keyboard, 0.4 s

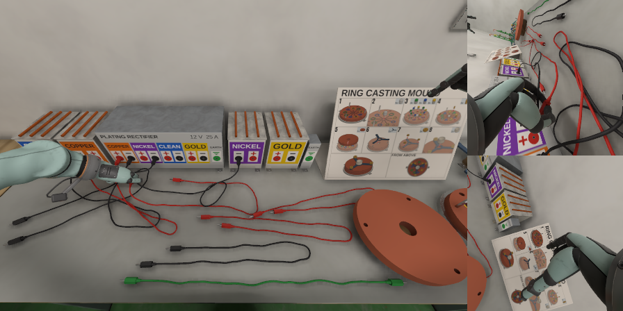R 409 165 288, 27 96 11, -36 0 93, 61, tips 13 -11 103, 13 89 104, 5 37 63. L -313 454 330, -3 90 43, -100 -3 0, 1, tips 15 -30 90, 15 -49 92, 5 -38 51. Base. Head 0 34. Camera 508, 0 72 70, 100 0 0

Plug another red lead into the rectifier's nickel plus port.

R> x1 L> r1 w1 x1
